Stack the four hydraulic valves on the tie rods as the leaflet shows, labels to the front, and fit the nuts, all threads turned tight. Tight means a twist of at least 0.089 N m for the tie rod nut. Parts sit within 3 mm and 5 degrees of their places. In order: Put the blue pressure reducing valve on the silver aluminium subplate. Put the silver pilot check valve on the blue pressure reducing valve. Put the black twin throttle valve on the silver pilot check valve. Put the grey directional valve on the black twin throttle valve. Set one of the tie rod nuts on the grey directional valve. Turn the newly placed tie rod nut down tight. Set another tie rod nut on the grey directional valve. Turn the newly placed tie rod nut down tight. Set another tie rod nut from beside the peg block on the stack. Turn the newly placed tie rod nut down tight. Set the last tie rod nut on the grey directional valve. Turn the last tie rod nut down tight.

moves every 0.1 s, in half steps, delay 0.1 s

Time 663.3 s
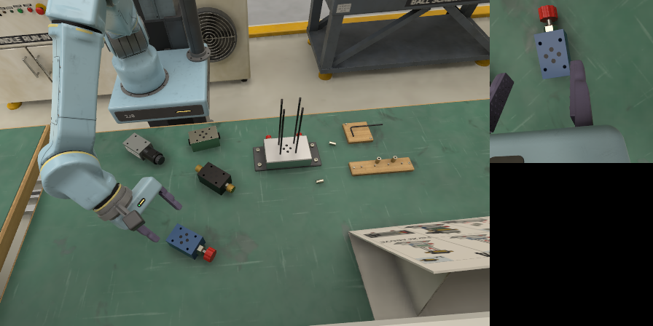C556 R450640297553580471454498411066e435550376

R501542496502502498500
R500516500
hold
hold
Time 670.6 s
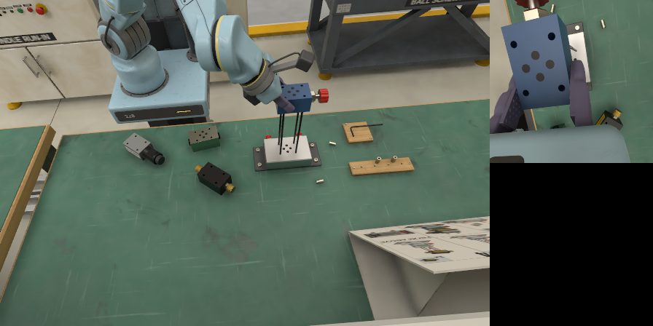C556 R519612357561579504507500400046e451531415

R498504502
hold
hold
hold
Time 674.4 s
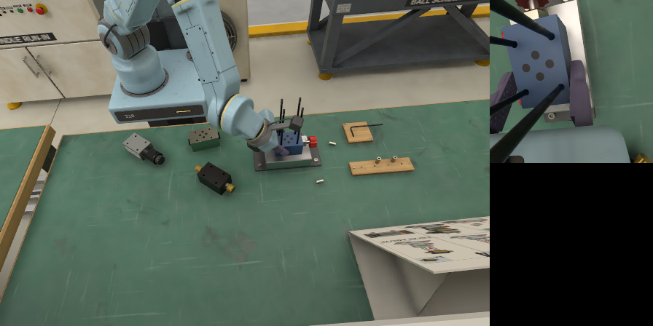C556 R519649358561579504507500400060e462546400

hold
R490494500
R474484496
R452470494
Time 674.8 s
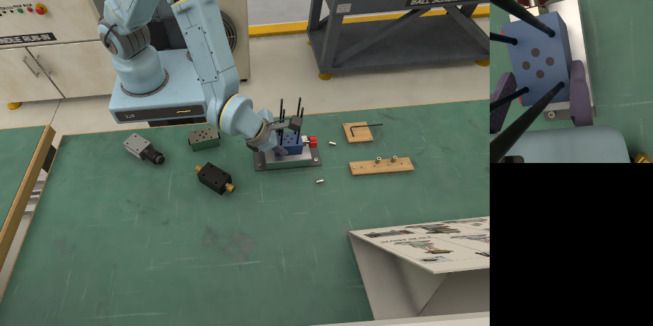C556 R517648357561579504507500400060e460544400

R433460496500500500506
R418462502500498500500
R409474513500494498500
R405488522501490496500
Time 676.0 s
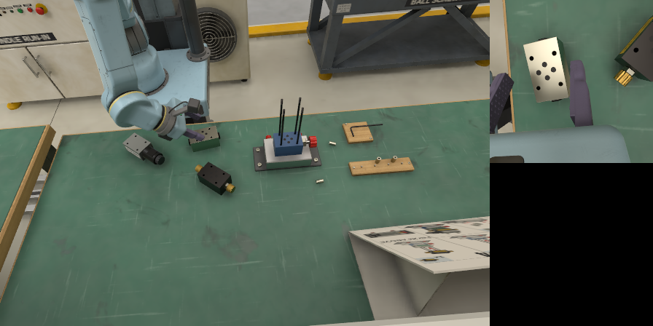C556 R462647369565574515523500403066e430533394

hold
R500502502500498500500
hold
R500500498500500500494
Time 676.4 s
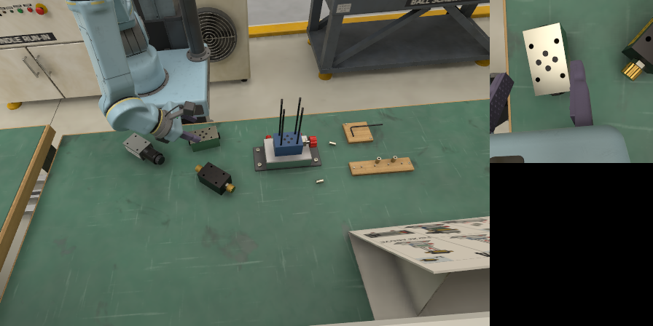C556 R462648370565574516524500403066e430534392

R504510501
R509528504
R513540507
R510540508e526528473
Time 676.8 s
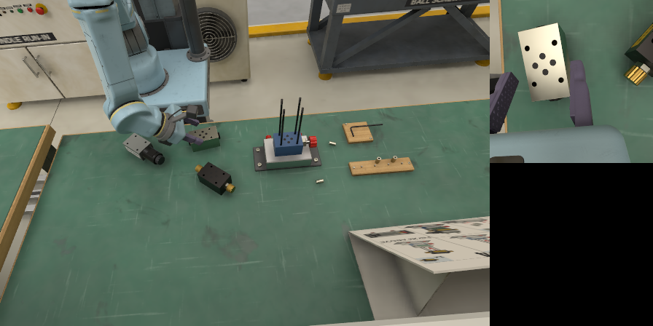C556 R464653371565574516524500403060e432537389

R506534510
R503528507
R499518504
R498508502
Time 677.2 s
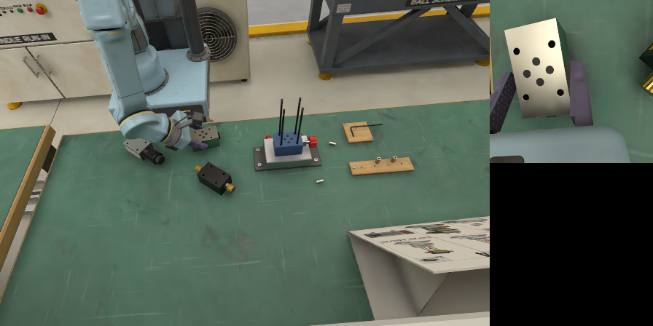C556 R465659372565574516524500403060e436542384

hold
R500500500502498500460
R502500500502498500460
R500500500500500500460
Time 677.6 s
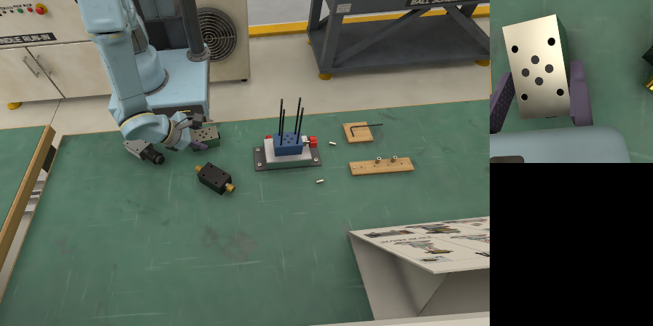C556 R464659372565574517525501403052e436542384

R500500500500500500460
R500500498500500500460
R500498498498500500490
R500498498498502500490
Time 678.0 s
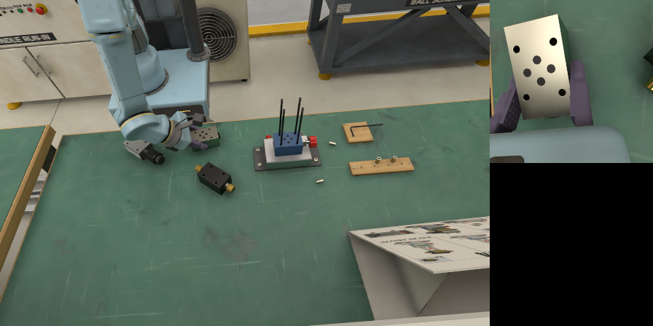C556 R464659372565574517525500403046e436542384

R500500498500502500490
hold
hold
hold
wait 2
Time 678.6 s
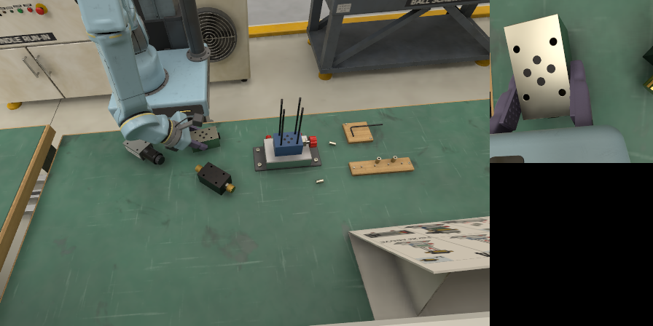C556 R464659372565574517525501403046e436542384

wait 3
R502500498
hold
hold
R504480499
R508458500498504500500
R520434502500506500500
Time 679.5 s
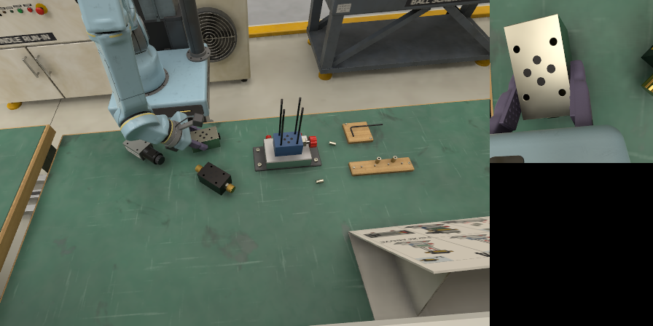C556 R465657372565574516524500403046e435539388

R533416501
R548410498502504498500
R555412500502506498500
R559418501502506498500
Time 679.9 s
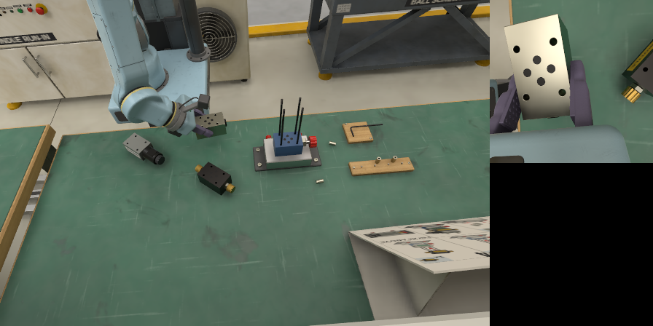C556 R473640372565575513520500402046e433528404

R561416501500506498500
R560418499500506498500
R560418499502506498500
R562420499502506500500
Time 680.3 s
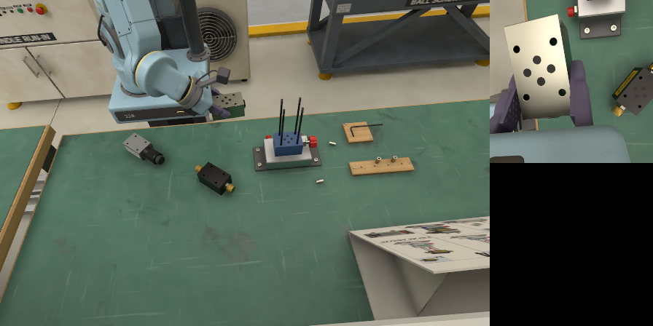C556 R489621371566575510515500401046e431522416

R566424500502508498500
R571434501502508498500
R574446500500506498500
R580460501500506498500
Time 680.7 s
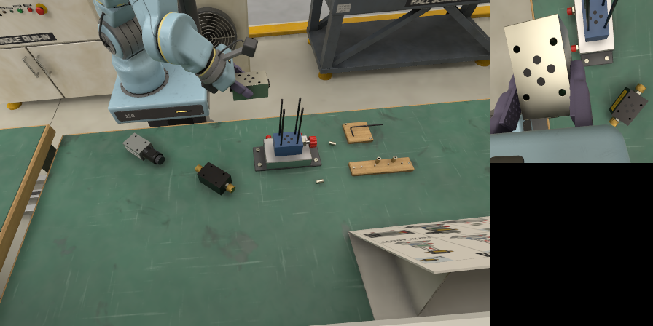C556 R502609371566575507510500401046e432521422

R576474500502506498500
R566482500502504498500
R551490501
R526494502500502498500
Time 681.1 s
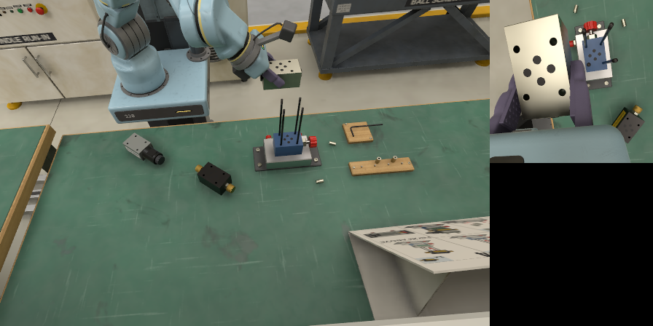C556 R518604371566575504507500400046e439523422

hold
hold
R496494499502500498500
hold
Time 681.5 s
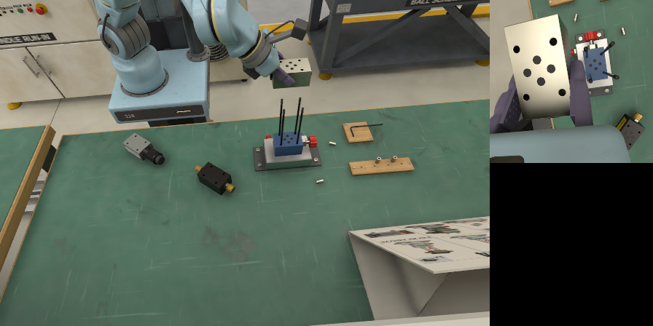C556 R520604371566575504506500400046e439524422

R498496489502500498500
R498498473
R500500455502500498500
R500498443e525520471
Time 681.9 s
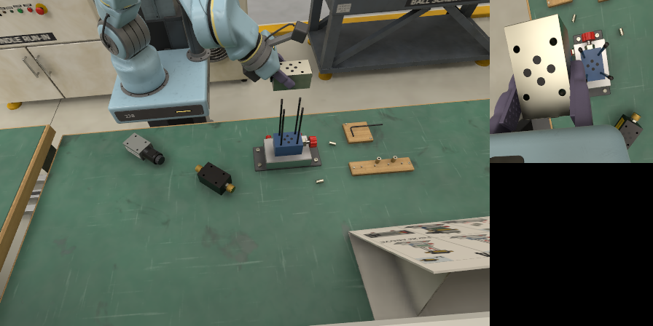C556 R520605367566575504506500400046e441525418

R500504445e525522471
R501510466e516516475
R499510485
R499508496
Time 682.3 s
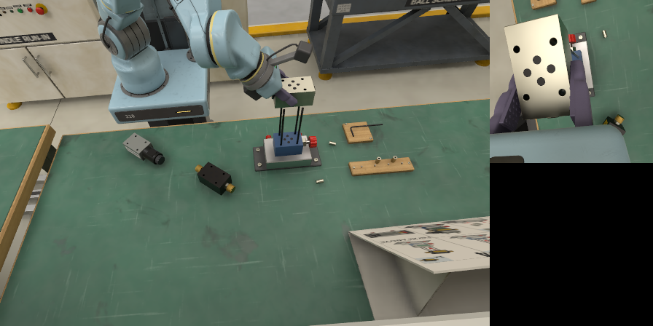C556 R521607357566575504506500400046e446529413

R498506502
R498504502
R498504502502500498500
hold
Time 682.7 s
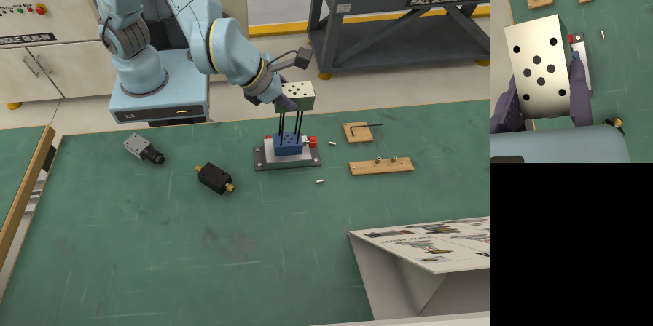C556 R521608357567574504506501400046e446529413

hold
R498504500
R498504498
R500504498
R502504500
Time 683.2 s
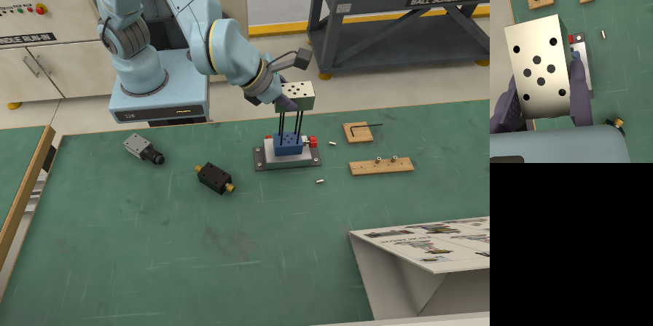C556 R521608357567574505506501400046e446529412

R502504502
R501504504
R499504506
R497504505
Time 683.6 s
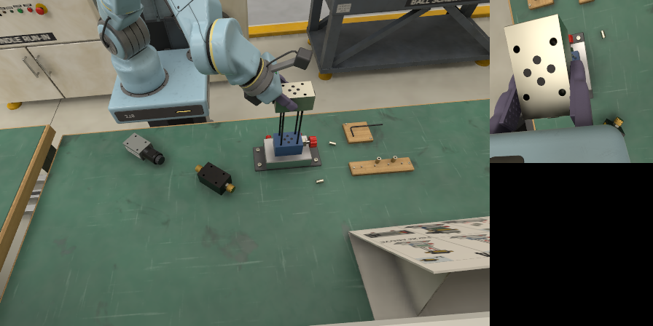C556 R521609358567574505506501400046e446529413

R495504503
hold
R495492497
hold
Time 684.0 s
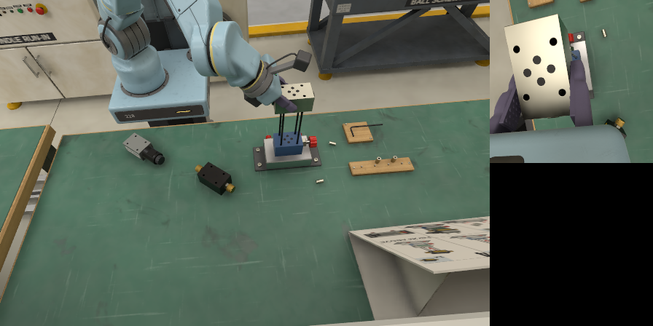C556 R521610358567574505506501400046e446529413

R497492497
R498492500
hold
hold
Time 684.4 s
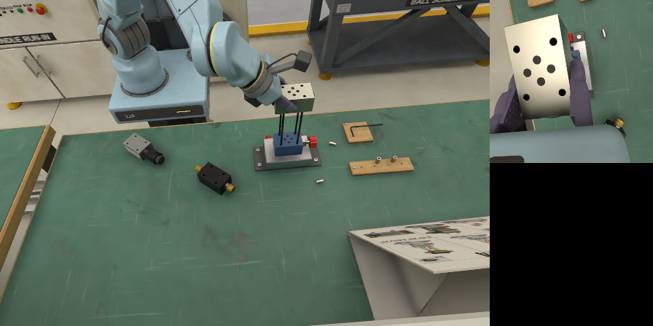C556 R521610357567574505506501400046e446529412

R498514500
R498532500
R498526500
hold
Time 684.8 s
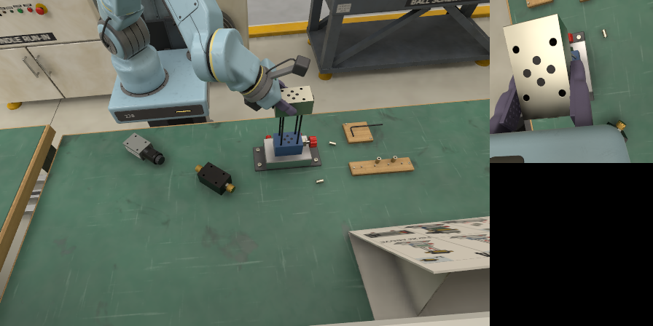C556 R521613358568573505506501400046e446530411

hold
hold
R498512500
R500536500
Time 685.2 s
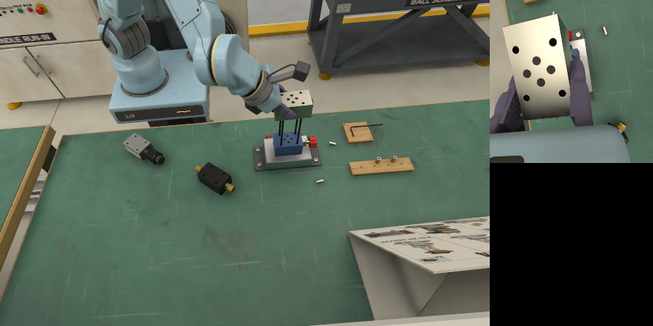C556 R521618358566575505506501400046e448531410

R498554500
R498556500
R498558500
R498554500
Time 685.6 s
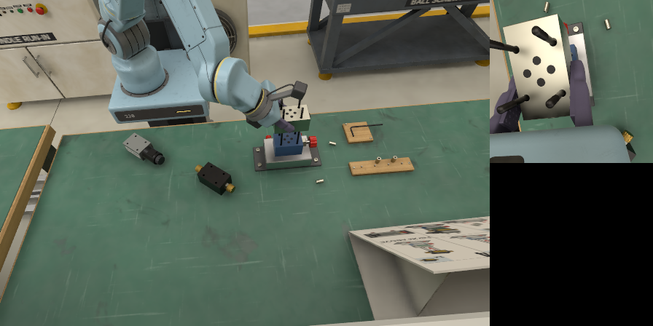C556 R521631358567574505506501400046e452536405

R498546500
R498540500
R498524500
R500514500
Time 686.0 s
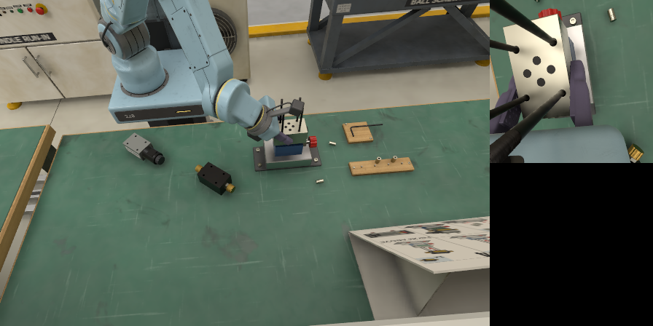C556 R521639358567574505507501400046e454540400

hold
R498500500
hold
hold
R498496500
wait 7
R500500500500500500514
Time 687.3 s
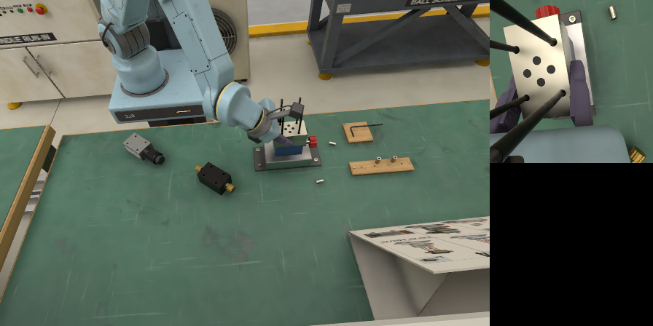C556 R521639358567574505506501400046e455540400

hold
hold
hold
R496498501
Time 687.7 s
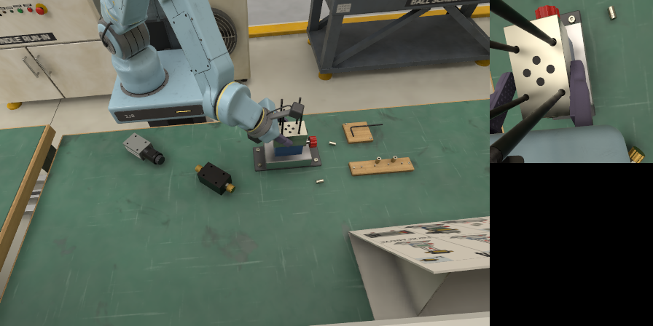C556 R521639357567574505506500400060e455540400

R482490496
R463478492
R441466491
R424460492500504500506
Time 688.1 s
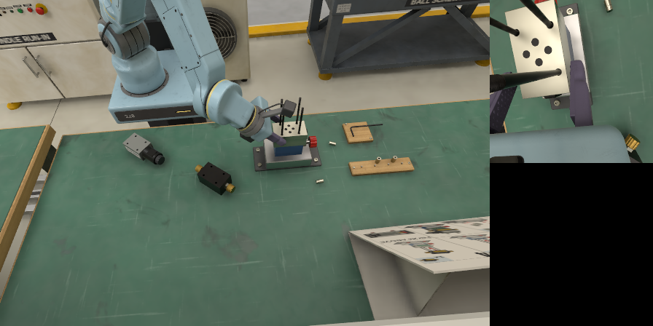C556 R513635356567574505506501400060e449537401

R410468480500518502500
R404486471501532504500
R405508467501538504500
R404522463499542504500
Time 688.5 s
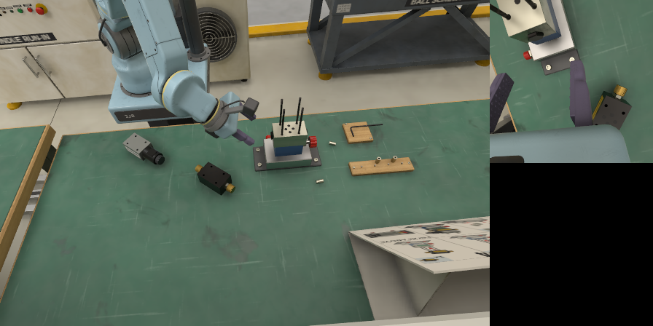C556 R493631351565576491486501401066e439530404

R406532463500540502500
R411538466500536500500
R413544467498538498500
R423546469497536495500
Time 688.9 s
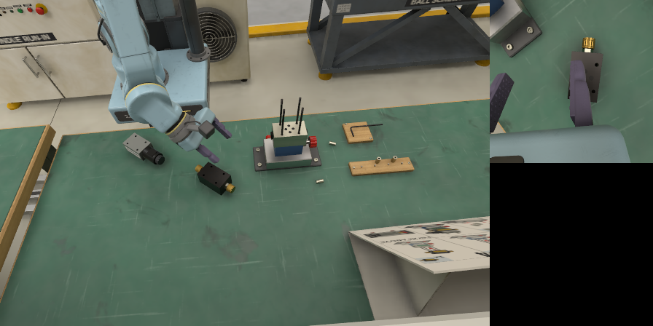C556 R473639343560575472458500409066e436531400

R447548478497532493500
R472544488497526495500
R491526496498514498500
hold
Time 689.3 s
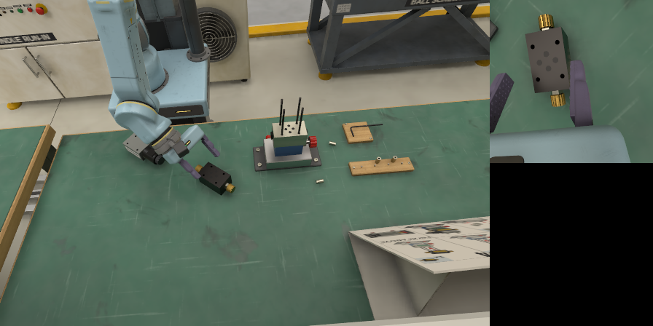C556 R465648340556573460442500419066e439536394

hold
hold
R508516500500500500494
R515534497
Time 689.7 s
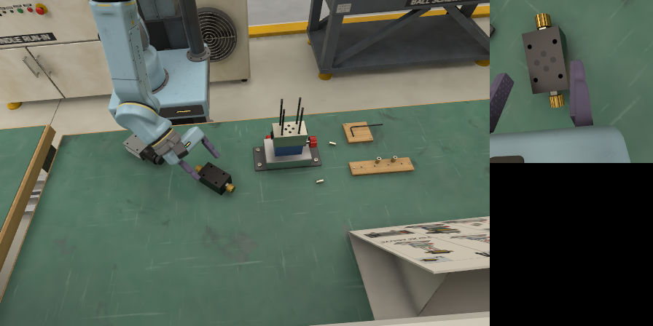C556 R466649340556573460442501419065e440537393

R519542498
R516538500
R510530502
R505524503
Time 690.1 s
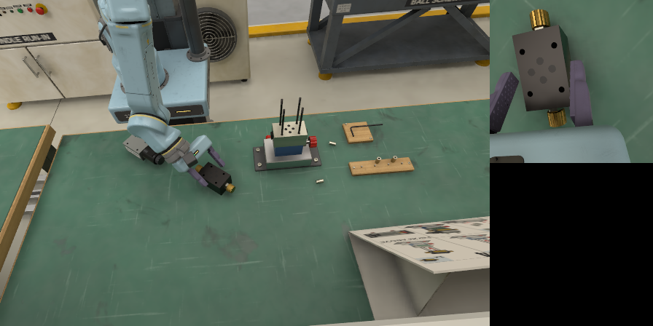C556 R469657340556573460442500419060e446543388

R503514503
hold
hold
R500500502500500500460
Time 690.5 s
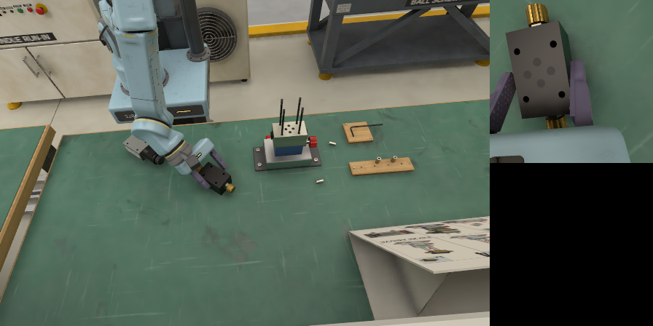C556 R469659340556573460442500419060e447545387

R500500502500500500460
R500500500500500500460
R500500500500500500460
R500500500500500500490
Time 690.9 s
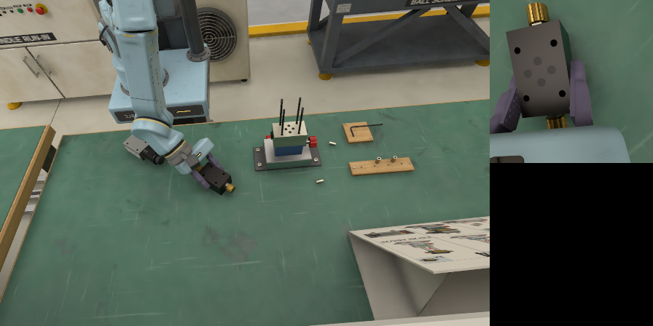C556 R469659340556573460442500419046e447545388

R500500500500500500490
R500500500500500500490
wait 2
R502478500500494500500
R507452504500488500500
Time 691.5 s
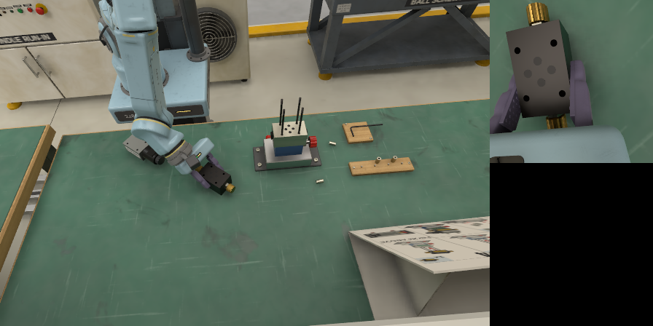C556 R470658340556573461443500418046e447544388

R518422512498484498500
R528400521500482498500
R538394525500480498500
R543396528500478498500
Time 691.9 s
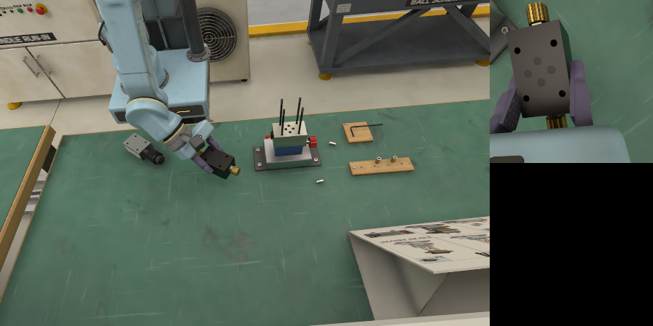C556 R476640344561573469455500411046e437531400

R545400528500478498500e467460565
R547398529500478498500e474466562
R550402533500476498500e476472554
R556406535500476498500e480478547
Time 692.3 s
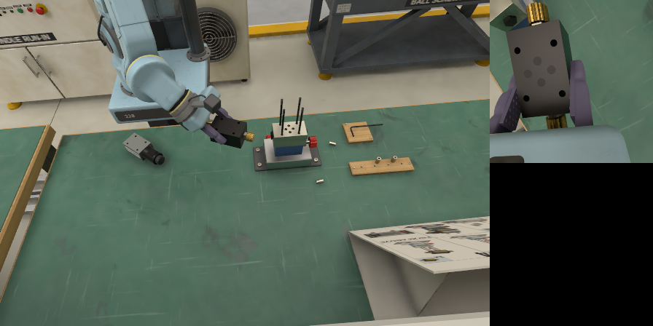C556 R487617352566573482474500403046e431523414

R561422538500478498500e490486537
R570436544500476498500e500494527
R574454547500478498500
R574468547500480498500
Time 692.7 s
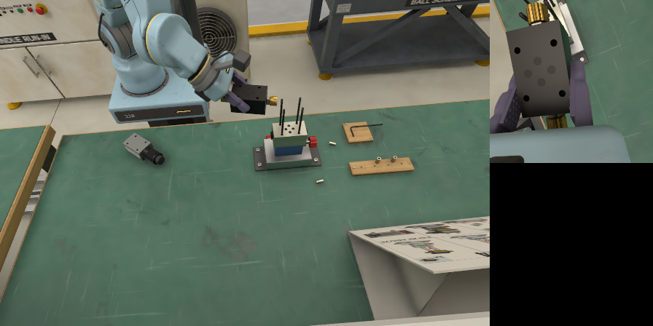C556 R501606360567573492489500401046e430521420

R574482547502480498500
R574490547502480498500
R565492541500484498500
R550492533500488498500
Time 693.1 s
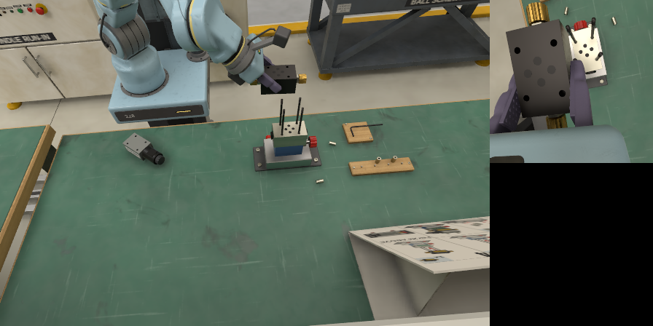C556 R518604370568573502504500400046e436523421

R525492518502492498500
hold
R498496500
hold
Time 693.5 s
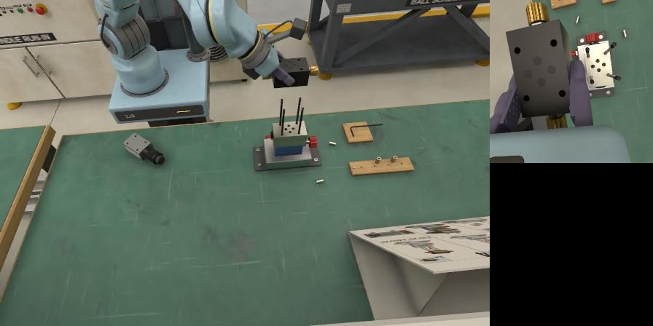C556 R520604372568573505507500400046e438523420

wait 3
R496494501
R496494501502500498500
hold
hold
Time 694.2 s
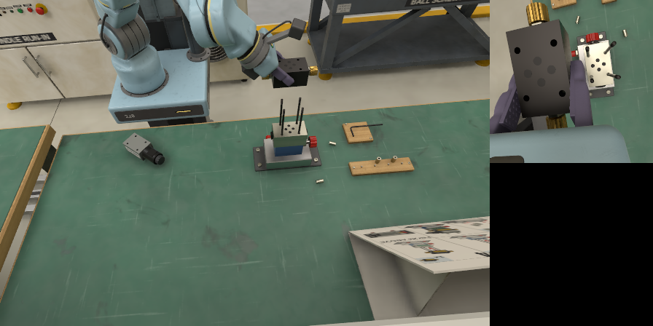C556 R520604372568573505507501400046e438523420

hold
R500496484
R500498463
R502500443
R503500439500500498500
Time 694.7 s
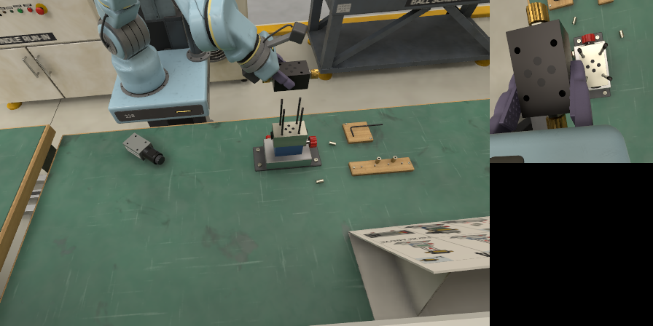C556 R520605364568573505507501400046e440526416

R502506455
R499512475
R498510491
R498506498
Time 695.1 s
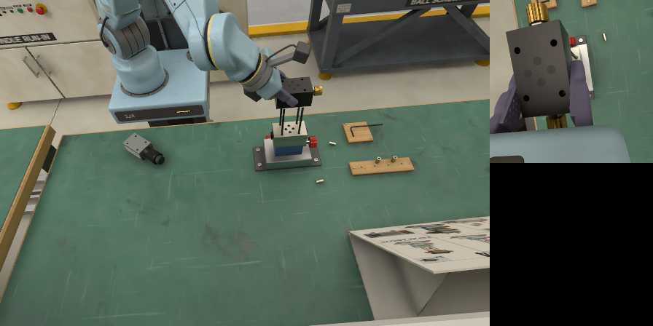C556 R521607358568573505507500400046e443529411

R498504500
R498504502
R498502502
hold
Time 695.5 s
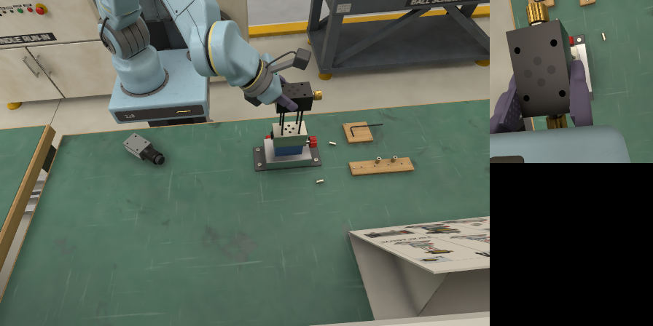C556 R521609358568573505506500400046e443529410

R498494502502500498500
hold
R498498502
R498516502
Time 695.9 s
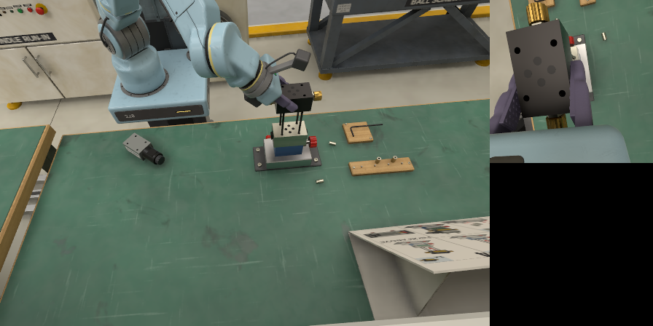C556 R521609358569573505506501400046e443529410

R498532500
R498524500
hold
hold
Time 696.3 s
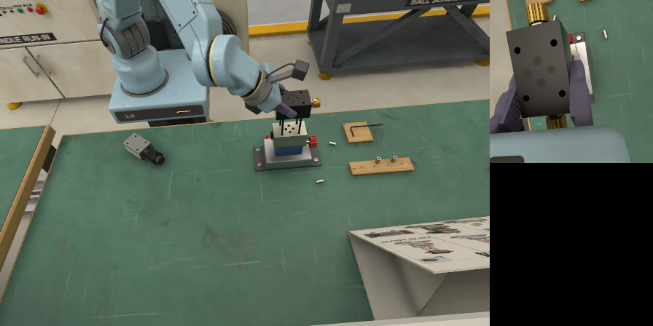C556 R521615358569573505506501400046e444531408

hold
R498512502
R498530502
R498546500
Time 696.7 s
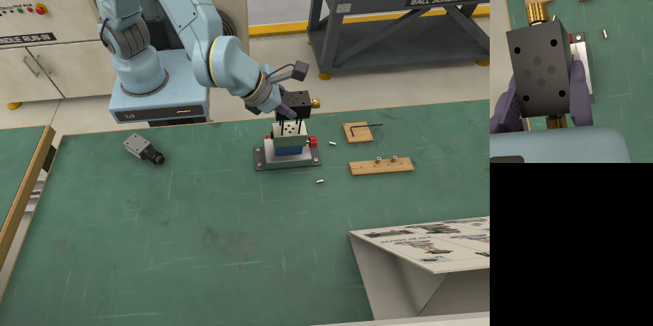C556 R521617358569572505506500400046e445532407

R498546500
R498538502
R498528502
R498516502
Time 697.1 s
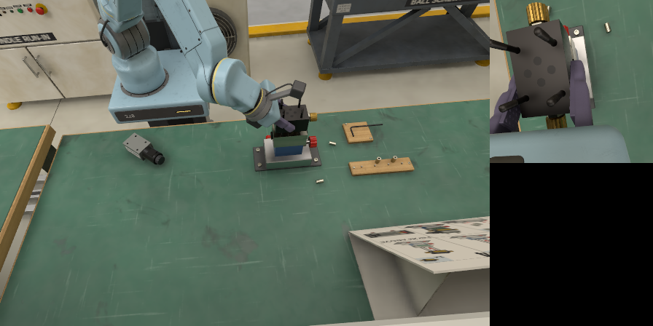C556 R521627358569573505506501400046e448535402

R498510500
R498502500
hold
hold
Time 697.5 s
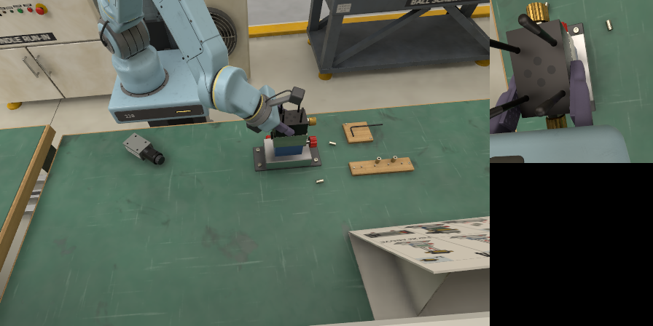C556 R521629358569572505507501400046e448536401

R498496500
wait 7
R500500500500500500514
hold
hold
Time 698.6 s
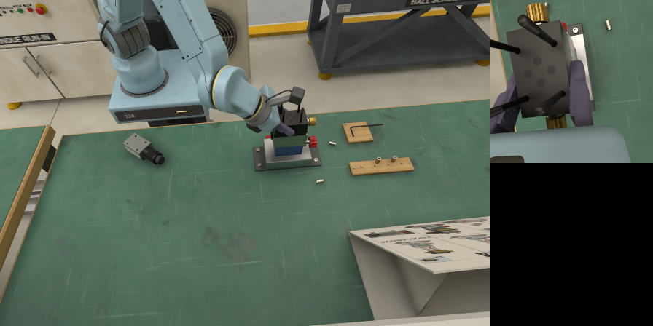C556 R521629358569572505507500400058e448536401

hold
R494498501
R480488498
R460476493
